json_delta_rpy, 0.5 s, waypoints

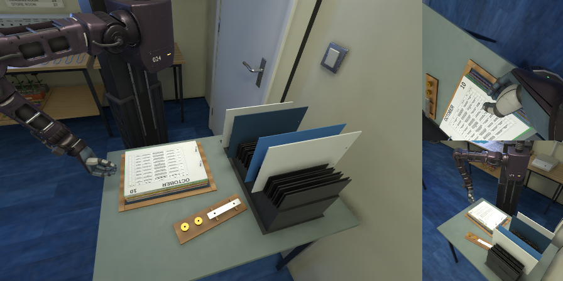R 200 -361 90, 78 57 -23, -4 -33 -94, 14, tips 13 27 104, 18 53 106, 3 53 106, -10 54 102, -23 54 92. Base. Camera 703 -518 660, -39 61 -70, 81 59 6

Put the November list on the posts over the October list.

{"arm": {"position": {"x": 33.7, "y": -5.1, "z": 48.7}, "rotation": {"roll": -7.8, "pitch": -17.1, "yaw": 9.7}, "thumb": {"thumb_x": -0.1, "thumb_y": -0.2, "thumb_z": 0.0}, "index": {"index_x": 0.0, "index_y": -1.2, "index_z": -0.7}, "middle": {"middle_x": 0.0, "middle_y": -0.7, "middle_z": 0.0}, "ring": {"ring_x": 0.3, "ring_y": -0.7, "ring_z": 0.2}, "little": {"little_x": 0.0, "little_y": 0.2, "little_z": 0.0}}, "base": {"forward": 0.0, "left": 0.1, "turn_left": 0.0}}
